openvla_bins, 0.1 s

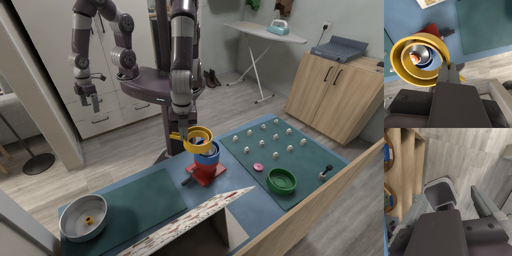R -508 -107 964, -7 83 55, -81 -37 45, 94. L -31 32 727, 1 78 63, -100 5 -6, 4. Base. Camera 740, -1 -77 -64

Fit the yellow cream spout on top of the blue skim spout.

128 128 128 128 128 128 255 136 132 137 128 123 124 1 128 128 128
